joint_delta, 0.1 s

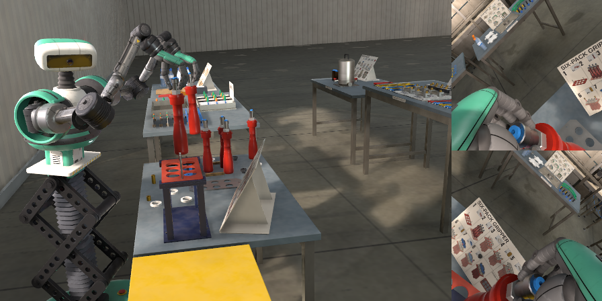R joints 100 26 -48 93 70 -105 34, 497 -61 567, 2 -1 -100, 92 39 1, 20, tips 15 29 124, 22 63 126, 4 64 125, -12 57 122, -28 59 109. L joints 76 75 -25 109 -103 104 -150, 436 383 529, 2 -1 -100, -99 -11 -2, 20, tips 15 -29 124, 21 -64 126, 4 -64 125, -12 -58 122, -28 -60 109. Torso joints 288. Base. Camera 977 -1678 799, -18 94 -28, 98 17 -5

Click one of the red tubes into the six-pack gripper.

R551615459579597504544485t501524492i498486495m500490496r500500500l500500500 L591435432513509516530485t503476492i499516494m501509496r500500500l500500500 B500500500
